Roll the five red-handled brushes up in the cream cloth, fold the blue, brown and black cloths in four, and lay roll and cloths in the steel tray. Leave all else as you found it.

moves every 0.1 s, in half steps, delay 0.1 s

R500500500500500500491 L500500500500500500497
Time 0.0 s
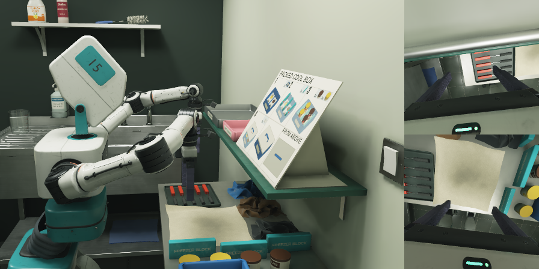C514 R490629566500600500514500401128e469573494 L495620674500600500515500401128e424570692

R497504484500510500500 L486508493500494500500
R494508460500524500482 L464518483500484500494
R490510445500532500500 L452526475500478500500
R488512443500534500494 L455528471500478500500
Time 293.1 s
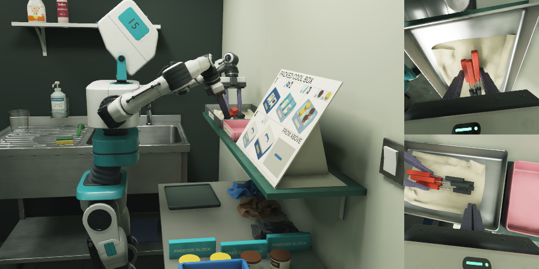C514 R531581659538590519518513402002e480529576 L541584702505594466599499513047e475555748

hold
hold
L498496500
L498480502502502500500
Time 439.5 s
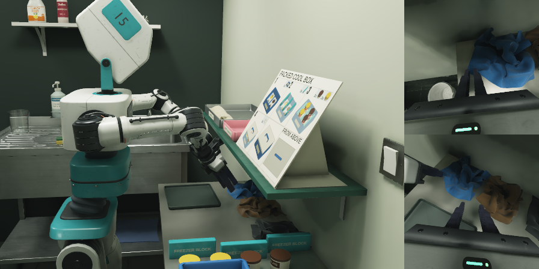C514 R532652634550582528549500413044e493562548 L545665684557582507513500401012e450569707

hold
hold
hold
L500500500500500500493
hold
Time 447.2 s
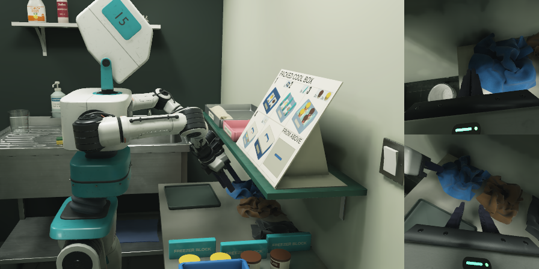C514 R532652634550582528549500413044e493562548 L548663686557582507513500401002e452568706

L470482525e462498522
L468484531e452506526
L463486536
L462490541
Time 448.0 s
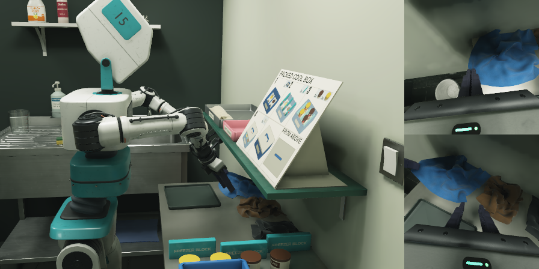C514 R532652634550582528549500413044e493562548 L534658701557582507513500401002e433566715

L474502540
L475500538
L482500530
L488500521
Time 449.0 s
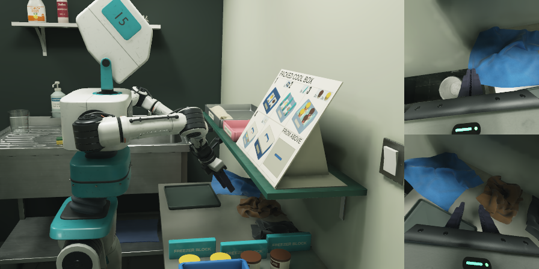C514 R532652634550582528549500413044e493562548 L527658711557582507513500401002e423567718

R494510550503478495496e498532511
R492514567505474493500e491538524
R490514571505476493500e487544527
R493510546503484495500e493550508
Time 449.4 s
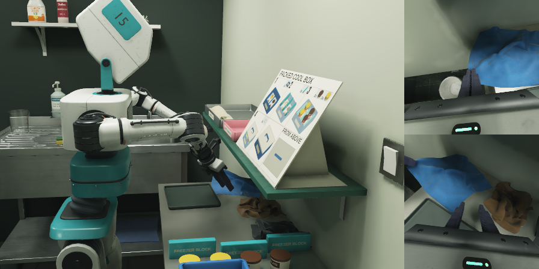C514 R531654645548579537562500421044e491570553 L527658711557582507513500401002e423566718

R497506517e499548488
Re501542484
Re499542484 L500498500
R498504511502494498500e496538491
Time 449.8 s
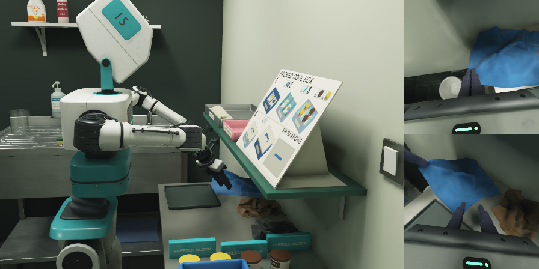C514 R530655649547579540565500424040e491577551 L527658711557582507513499401002e423567718

R498512529503482495497
R496516531505482495500
R496520519
R496522511500498500500
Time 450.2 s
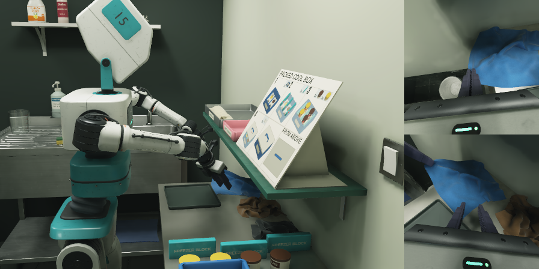C514 R530658653545577546572500430040e489584551 L527658711557582507513500401002e423567718

R497522507
R497522505
R497522505e491522504
R496516503e492522502
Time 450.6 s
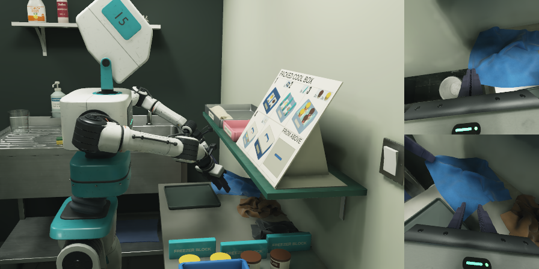C514 R529662655544577546573500431037e487586553 L527658711557582507513500401002e423567718

R498512502
R500506500
hold
R500502500
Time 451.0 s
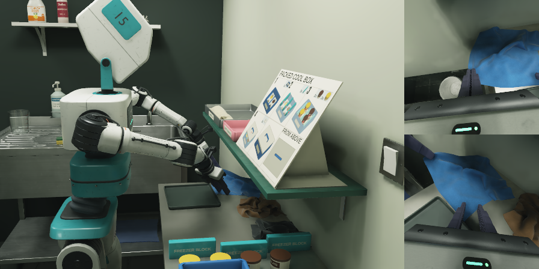C514 R529665655544577546572500431037e486589554 L527658711557582507513500401002e423567718

R500502500500500500496
R500502500
hold
hold
R500502500500500500495
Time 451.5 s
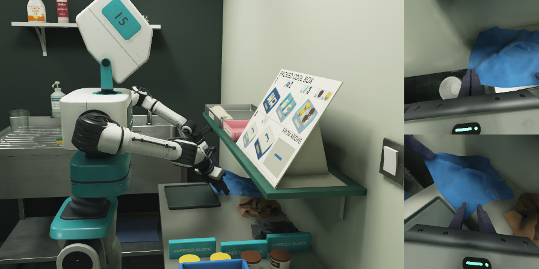C514 R529665655544577547572500431033e486590554 L527658711557582507513500401002e423567718

hold
hold
R500502500500500500496
hold
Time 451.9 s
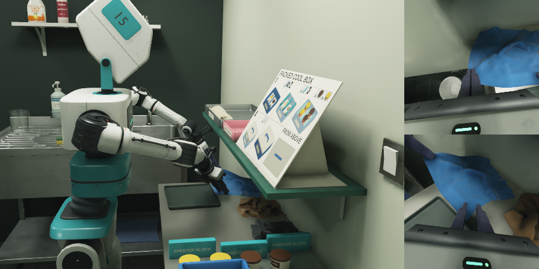C514 R529665656544576547573500431028e486590554 L527658711557582507513500401002e423567718

hold
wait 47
R502502500498500500495
hold
hold
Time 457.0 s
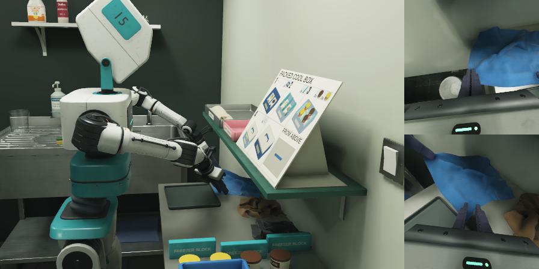C514 R529665656544577547573500431024e486589554 L527658711557582507513500401002e423567718

hold
hold
hold
R500502500500500500495
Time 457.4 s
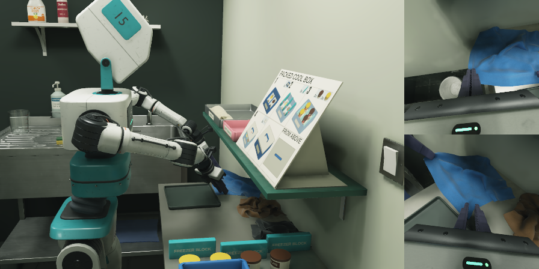C514 R529665656544577547573500431019e486589554 L527658711557582507513500401002e423567718

hold
hold
R500502498500500500496
hold
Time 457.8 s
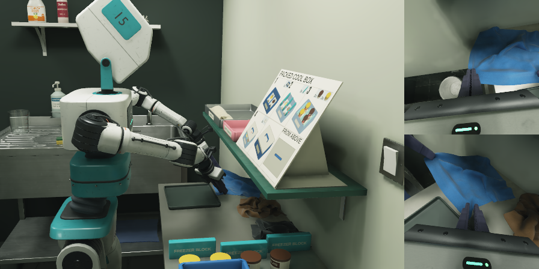C514 R529665656544576547573500431010e486590554 L527658711557582507513499401002e423567718

hold
R502502500498502500497 L500500502502500500500
hold
R502502500500500500504
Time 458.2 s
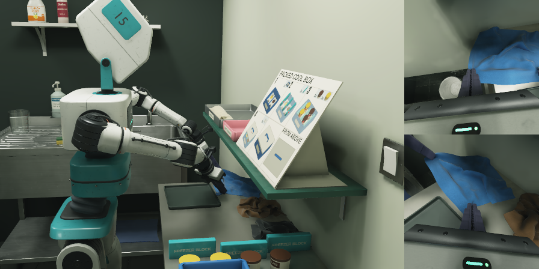C514 R529665656545577546572500431004e486589554 L527658711557582507513500401002e423567718

R502502500500500500495
hold
hold
R500502500
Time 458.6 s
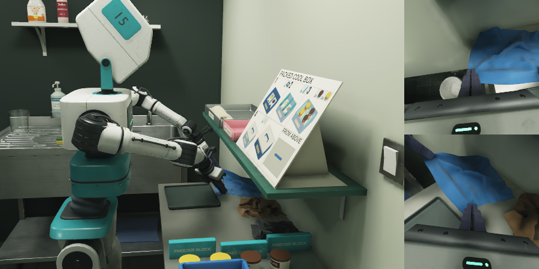C514 R529665655545576547572500431005e486590554 L527658711557582507513500401002e423567718

hold
hold
hold
hold
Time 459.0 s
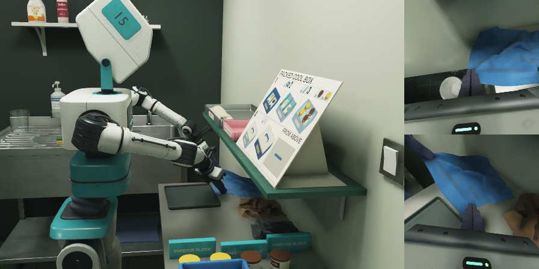C514 R529665655545576546572500431001e486590554 L527658711557582507513500401002e423567718

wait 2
R500494498 L500496498
R498486498498500502500 L497492496
R500476498 L497488495
R499472496498502500500 L496488493
R499470494 L494486493
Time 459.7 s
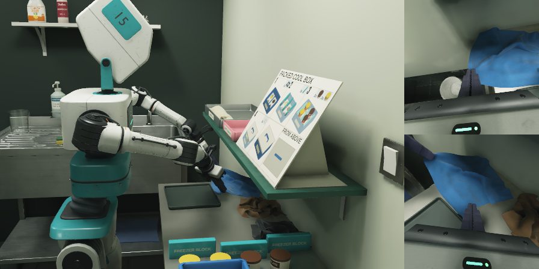C514 R529662655544577546572500431001e487588553 L526656710557582507513500401002e422566718

R499470494498502502500 L492484493
R496464489498504502500 L489478488
R490462484498506502500 L484472481
R487456476498508502500 L476466474
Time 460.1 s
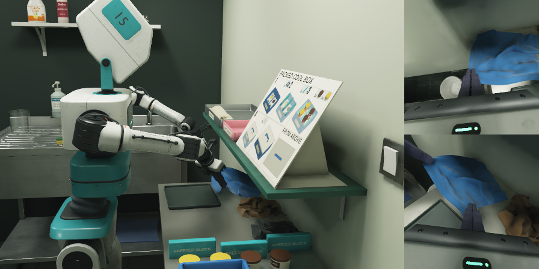C514 R528655653544578544571500429001e489583551 L525652709557582508513500401002e419566718

R482456471496508503500 L471462471
R479456470496506503500 L471460469
R482460471496506503500 L473462471
R487470476498506502500 L479472478
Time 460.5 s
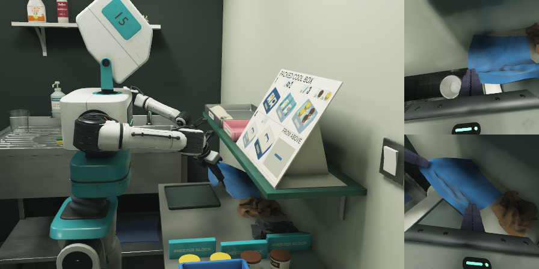C514 R524646647545580540567500426001e492577546 L519644702557582508513500401002e412566719

R490482484498506502500 L487482484
R494492493498504502500 L492492493
hold
R500500500
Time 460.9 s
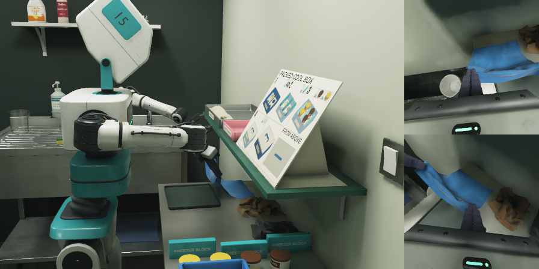C514 R522641644545581538564500423001e494574544 L515640699557582508513500401002e408567719

hold
hold
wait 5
R494488491498504500500 L494488489500500502500
R486474481498506502500 L488474480498500502500
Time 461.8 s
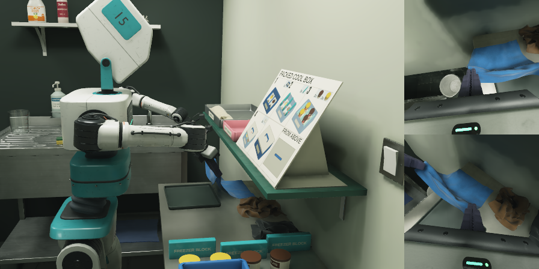C514 R522641643545581537563500423001e494574544 L515640699557582508513500401002e409567719

R483464475498506502500 L483464475498500502500
R480460472496506503500 L480460472
R477456468497506505500 L477458468501500504500
R477454466497506505500 L476454464
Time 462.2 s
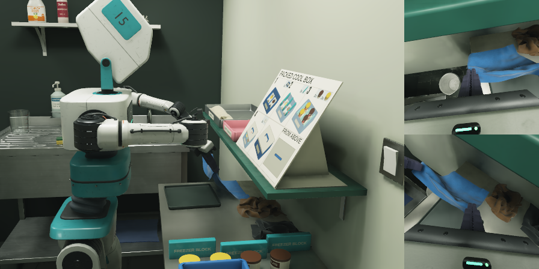C514 R518633638545582534560500420001e495569541 L511632693556583507513500401002e406567719

R476454464 L476452462499500504500
R476454462496504503500e504476473 L476454462
R478456462496506503500e503480477 L476458462
R478460462497506505500 L478460462501500504500
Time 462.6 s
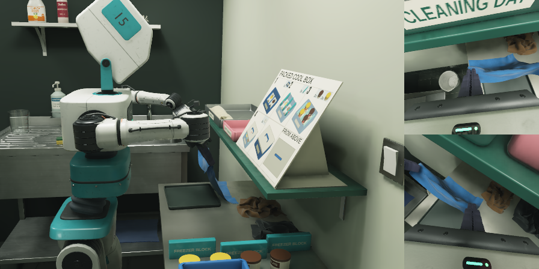C514 R513623630545584531557500418001e496563535 L506621685554584507513500401002e406566719

R480462461497506505500 L480460461499500506500
R482464461497506505500 L482464461499500506500
R482464461497504505500 L481464459499500504500
R482464461497504505500 L481462459499500504500
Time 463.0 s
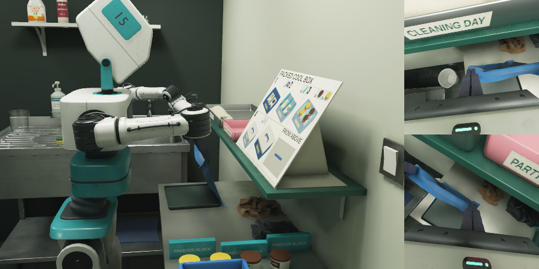C514 R509614621543586528554500416001e497558530 L502613676551586507513500401002e409564719

R483464459497504505500 L483462459499500506500
R483464457497504505500 L483464457499500506500e536468495
R483464457497504505500 L482466455499500506500e535460493
R483466457497504505500 L484466454499500506500e537462492
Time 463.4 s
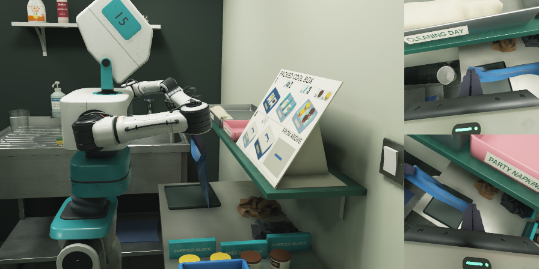C514 R504605611541588525551500414001e496552522 L497604665547588506513500401002e418557718

R484470454497504505500 L484468454499500506500
R486472454497504505500 L484470454499500506500
R486476452495504505500 L486474454499500504500
R486478452495504505500 L486478452499500504500
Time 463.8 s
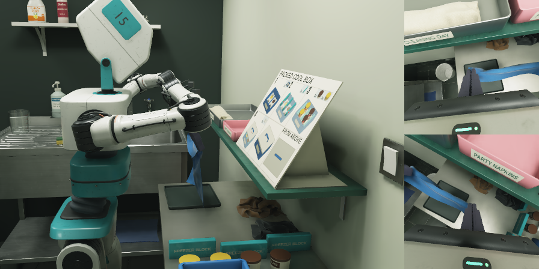C514 R501599602539589522549500413001e496550516 L494598657544590506513500401002e425551716

R488482451497506505500 L488482451499500506500
R487488450497506505500 L489486449499500506500
R489492447497504507500 L489492447497502507500
R488494443497502507500 L488494443497502507500e541462469
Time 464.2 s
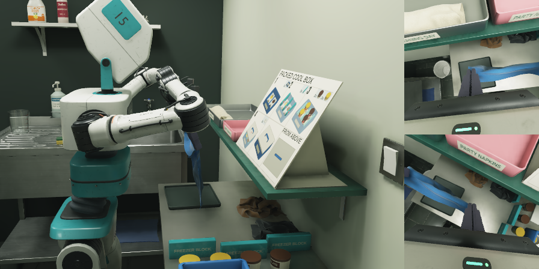C514 R499596591536591519546500411001e494548508 L492594646540591506513501401002e434543711

R489496437495502507500 L489494437499500506500e547454460
R488496433495504507500 L490494431499500506500
R489498429497504507500 L489494427497500507500
R491496426497504507500 L491496426497500507500
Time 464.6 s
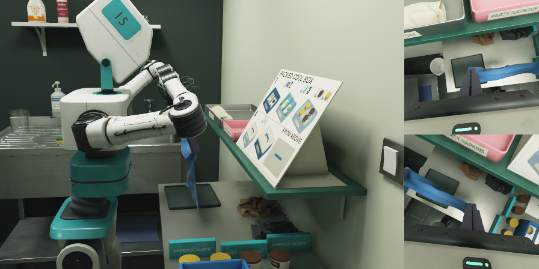C514 R496595577532593516544500410001e491549497 L489593632536593505513500401002e445534702

R490496424495502507500 L490496424499500506500
R490496424495502507500 L490496424500500508500e545464433
R491498426497504507500 L491496428497500507500e536470437
R492498432497504507500 L494496432497500507500e532478440
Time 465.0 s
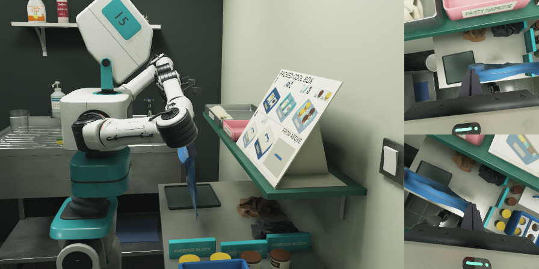C514 R494594558527595513542501409001e483552478 L487592613530595504513500401002e458525685

R493498438495502507500 L493496436497502507500e531484442
R494498442495502507500 L494496442499502506500e526486448
R496500452495504507500 L496498452499500506500
R496500460497504507500 L496498460497500507500
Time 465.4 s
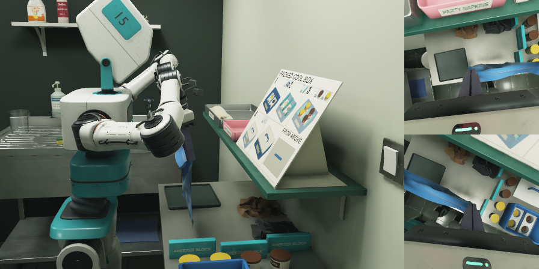C514 R493594547523597511540500409001e477554470 L486591602526597504513501401002e463522676

R498498472497504507500 L497500474497500507500
R499498484495504505500 L499500484499500506500
R501500494496502503500 L500500492
R500500498
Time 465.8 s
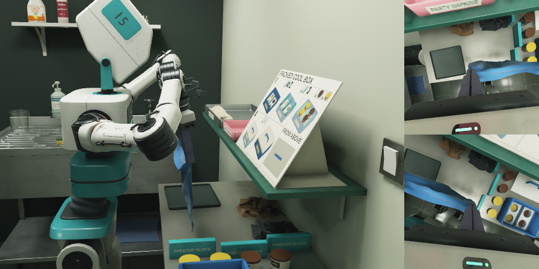C514 R493593542519598508538500407001e474555466 L486591596521598503513500401002e466522670

hold
hold
hold
hold
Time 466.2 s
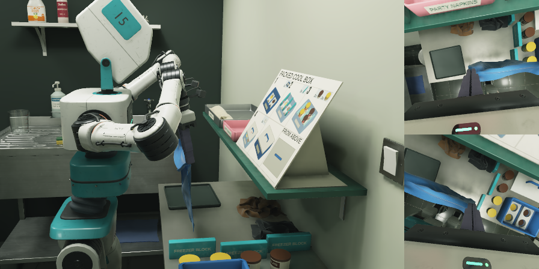C514 R493593542519598508538500407001e474555466 L486591596521598503513500401002e466522669

hold
hold
hold
hold
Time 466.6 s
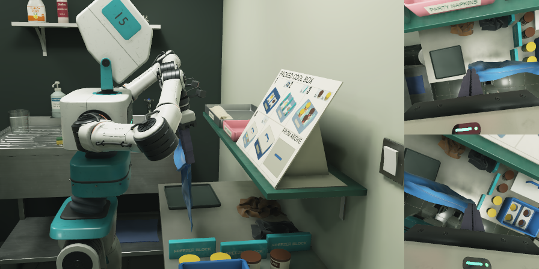C514 R493593542519598508538500407001e474555466 L486591596521598503513500401002e466522669

hold
hold
hold
hold
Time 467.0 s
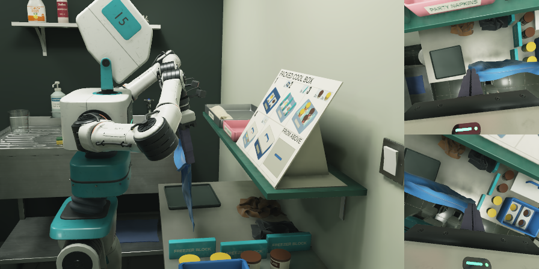C514 R493593542519598508538500407001e474555466 L486591596521598503513500401002e466522669

hold
hold
hold
hold
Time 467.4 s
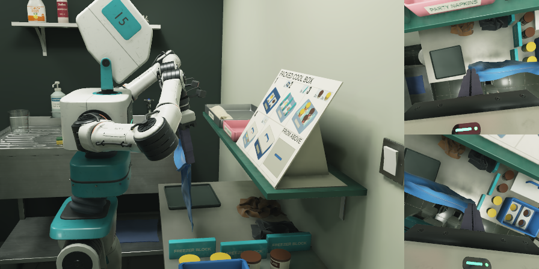C514 R493593542519598508538500407001e474555466 L486591596521598503513500401002e466522669

hold
hold
R492508502499502504500 L492508502499500504500
R484518503497502507500 L485518505498500509500
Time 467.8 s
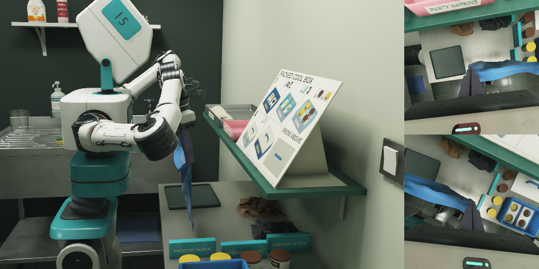C514 R492594542519598508538500407001e474555466 L485591596521598503513500401002e466522669

R479524506496502509500 L479524508498500509500
R477528509498504509500 L475528509500500508500
R475532507498504509500 L475532507500500510500
R477534505496504509500 L477532505500500510500
